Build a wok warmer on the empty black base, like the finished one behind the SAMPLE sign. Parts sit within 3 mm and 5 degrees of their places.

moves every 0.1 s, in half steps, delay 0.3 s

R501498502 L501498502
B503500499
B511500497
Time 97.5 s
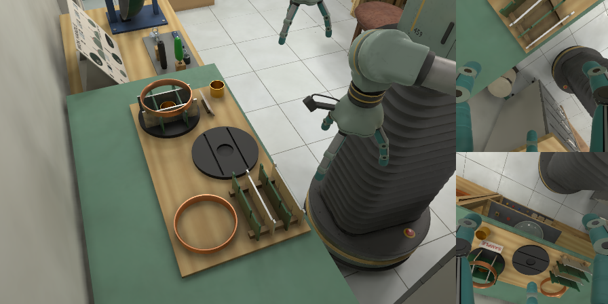C550 R555643488500600500526500404142t500418647i571541647m429541647e561594557 L563647373500600500474500596142t500582647i571459647m429459647e630594350

L499498502 B521501493
B531501490
R492502498 B539501488
B544501487
B546502485
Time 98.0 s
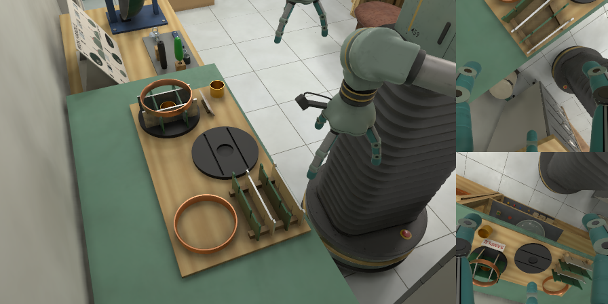C550 R548643488500600500525500403142t500418647i571541647m429541647e554594557 L554647373500600500475500597142t500582647i571459647m429459647e619594349

B546502485
B543501487
B536501489
B528501491
L507494503 B518501494
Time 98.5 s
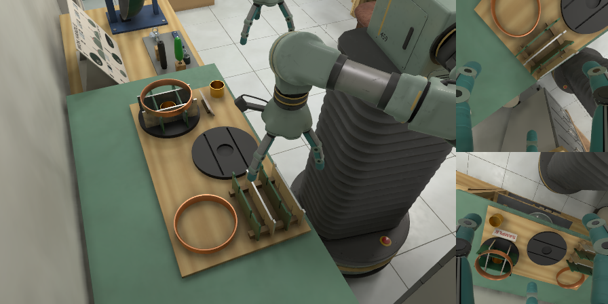C550 R525643487500600500520500402142t500418647i571541647m429541647e536594556 L525647372500600500480500598142t500582647i571459647m429459647e590594344

B508500498
hold
hold
hold
hold
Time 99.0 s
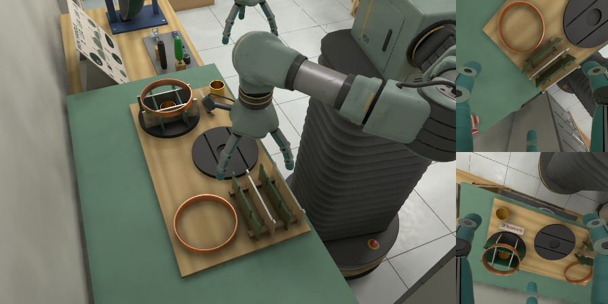C550 R517643487500600500518500402142t500418647i571541647m429541647e529594556 L515647372500600500482500598142t500582647i571459647m429459647e580594343

hold
hold
hold
hold
R497514508500494500500t500504500i497498500m503498500 Lt500496500i496502500m504502500
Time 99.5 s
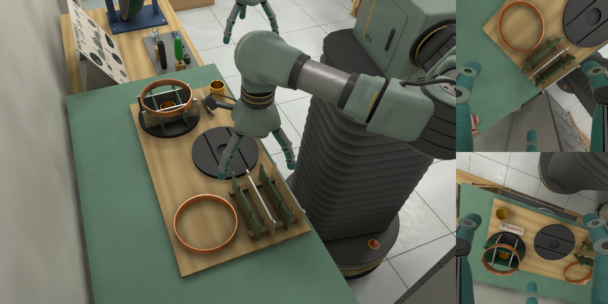C550 R517643487501600500518500402142t500418647i571541647m429541647e529594556 L515647372500600500482500598142t500582647i571459647m429459647e580594343

R485536516500486500500t500512500i490494500m510494500 Lt500488500i489506500m511506500
R471566527500474500500i490494500m510494500 Lt500488500i490506500m510506500
R461588536500466500500t500510500i491495500m509495500 Lt500490500i491506500m509506500
R456602541500460500500t500507499i491495499m509495499 Lt500493500i491506500m509506500
R454608543500458502500t500506500i491495500m509495500 L502498502t500495500i490506500m510506500
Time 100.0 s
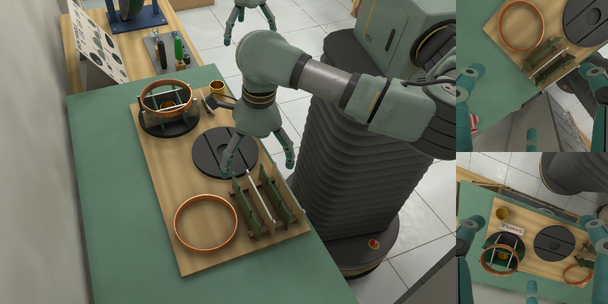C550 R515648489501600500524500403128t500428647i562536647m438536647e529597557 L516647372500600500482500598127t500572647i562464647m438464647e580594343

R454608545500458502500t500505500i491495500m509495500 Lt500495500i490505500m510505500
R454608543500456502500t500506500i490494500m510494500 Lt500494500i490505500m510505500
R454608543500456500500t500507500i491495500m509495500 Lt500493500i492504500m508504500
R454608543500456502500t500508500i496498500m504498500 Lt500492500i496502500m504502500
R454608543500458502500t500508500i497498500m503498500 Lt500492500i497502500m503502500
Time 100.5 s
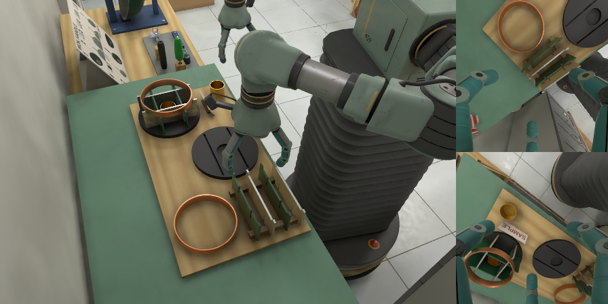C550 R506670497500600500551500414103t500438647i550529647m450529647e529609563 L515647372500600500482500598101t500563647i549472647m451472647e580594343

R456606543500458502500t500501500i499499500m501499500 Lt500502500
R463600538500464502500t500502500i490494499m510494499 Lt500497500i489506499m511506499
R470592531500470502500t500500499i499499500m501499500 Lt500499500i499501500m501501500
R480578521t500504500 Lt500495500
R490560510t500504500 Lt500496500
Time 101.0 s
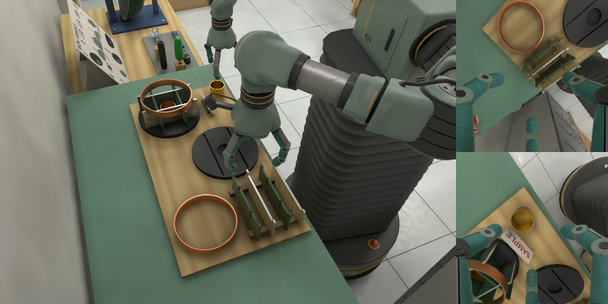C550 R496692505500600500574500433087t500445647i543525647m457525647e530620566 L515647372500600500482500598087t500556647i542475647m458475647e580594343

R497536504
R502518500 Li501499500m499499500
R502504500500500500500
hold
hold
